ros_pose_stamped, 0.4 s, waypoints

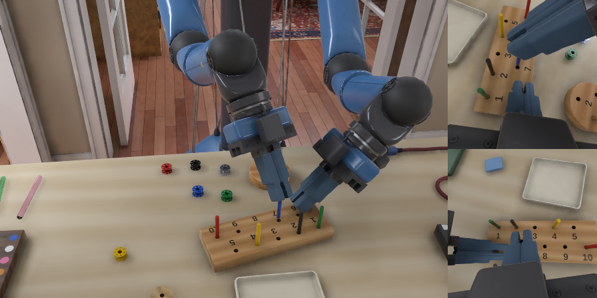R 770 97 82, 54 38 -75, 58 -82 0, 5. L 740 137 38, 31 -65 -70, -90 -43 -1, 4. Camera 1280 58 537, -80 -7 -60, -9 100 0
right_pose: {position: {x: 0.7698, y: 0.0973, z: 0.0815}, orientation: {x: -0.893, y: -0.283, z: -0.334, w: 0.107}}
right_gripper: {position: 0.0045}
left_pose: {position: {x: 0.7404, y: 0.1367, z: 0.0383}, orientation: {x: 0.778, y: -0.493, z: 0.330, w: 0.205}}
left_gripper: {position: 0.0036}

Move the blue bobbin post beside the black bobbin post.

right_pose: {position: {x: 0.7693, y: 0.0990, z: 0.0792}, orientation: {x: -0.893, y: -0.283, z: -0.333, w: 0.107}}
right_gripper: {position: 0.0000}
left_pose: {position: {x: 0.7408, y: 0.1364, z: 0.0290}, orientation: {x: 0.781, y: -0.493, z: 0.323, w: 0.206}}
left_gripper: {position: 0.0068}
